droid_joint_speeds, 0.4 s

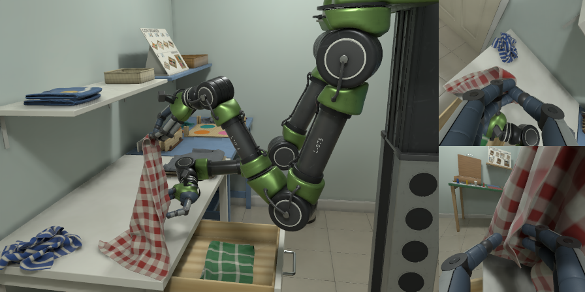R joints -8 19 67 73 -102 -14, 577 80 945, 31 94 -14, 93 -27 26, 28, tips 0 -23 145, 12 23 146, -12 22 146. L joints -16 12 137 15 -74 138, 585 78 1187, 71 -1 -71, 45 -77 46, 0, tips 0 4 145, 12 -4 147, -12 -4 147. Torso joints 658. Base. Camera 179 1081 1451, 21 -94 -28, -98 -21 -3

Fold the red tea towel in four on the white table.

[0.00, 0.00, 0.00, 0.00, 0.00, 0.00, 0.88, 0.000, 0.006, 0.000, 0.000, -0.006, 0.000, 0.000, -0.008, 0.000, 0.00, 0.00, 0.00, 0.00, 0.00, 0.00, 1.00, 0.000, 0.000, 0.000, 0.000, 0.000, 0.000, 0.000, 0.000, 0.000, 0.000, 0.000, 0.000, 0.000]
